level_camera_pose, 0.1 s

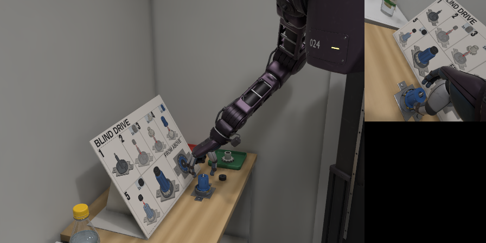R 50 604 1123, 0 100 0, -100 0 -5, 42, tips 13 12 104, 20 66 105, 5 67 105, -8 33 55, -18 33 50. Base. Camera 674, -1 36 93, 100 2 0
R513651531500600500400500495042t500500500i500500500m500500500r500500500l500500500 B500500500

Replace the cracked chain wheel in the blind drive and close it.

R513653531500600500400500495034t500504500i500495500m500495500
